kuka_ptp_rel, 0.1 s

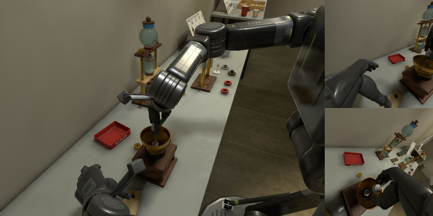R joints 82 -8 -94 72 61 -115 143, 457 50 209, 0 0 -100, 40 -92 0, 41, tips 15 19 124, 24 74 125, 7 75 125, -10 41 62, -22 39 58. L joints 25 39 -13 83 84 -62 -13, 518 253 162, -5 -56 -83, -92 34 -17, 96, tips 15 12 123, 21 -106 124, 4 -106 125, -13 -107 122, -28 -104 102. Torso joints 327. Base. Camera 311 547 650, 20 -79 -58, -97 -26 2

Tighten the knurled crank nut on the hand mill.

R: GRIP(40.8)
